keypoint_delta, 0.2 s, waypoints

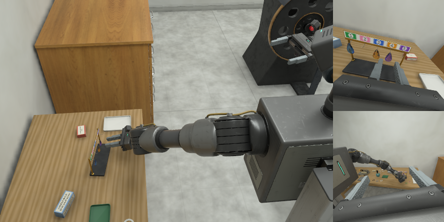R 452 610 1030, -94 7 -33, -34 -12 93, 110. L -273 1098 1001, -96 27 2, 2 0 100, 31. Camera 1184, 0 67 75, 100 -1 0

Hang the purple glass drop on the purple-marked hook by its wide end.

R500500500 L482508499501500502500500502
